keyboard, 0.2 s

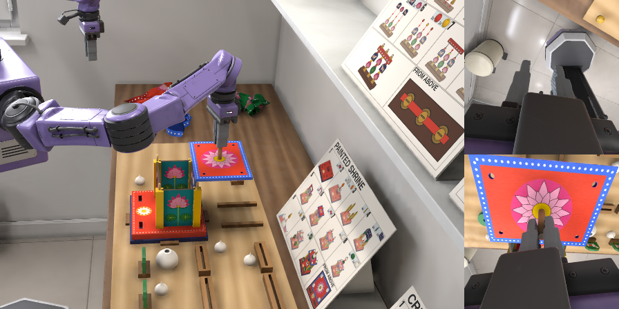R 14 748 1382, 1 100 0, 40 0 -92, 11. L -434 713 1879, 0 100 0, 40 0 -92, 32. Base. Camera 1012, 3 50 87, 100 -6 0

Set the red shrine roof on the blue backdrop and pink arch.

R> a44 f1 s6 x10
